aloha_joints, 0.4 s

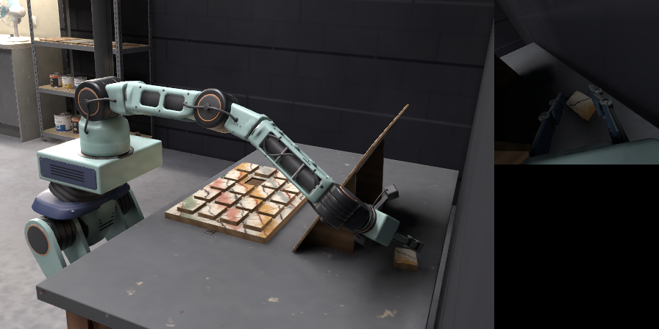R joints 1 82 -21 39 90 66 71, 823 116 63, 42 75 -51, 88 -48 0, 55. Torso joints 367. Base. Camera 921 -981 599, -40 85 -33, 90 44 4
[0.019, 1.429, -0.367, 0.672, 1.577, 1.146, 1.237, 0.40, 0.367, 0.000, 0.000, 0.000]

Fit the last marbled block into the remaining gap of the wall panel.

[0.017, 1.425, -0.365, 0.683, 1.578, 1.143, 1.230, 0.13, 0.367, 0.000, 0.000, 0.000]
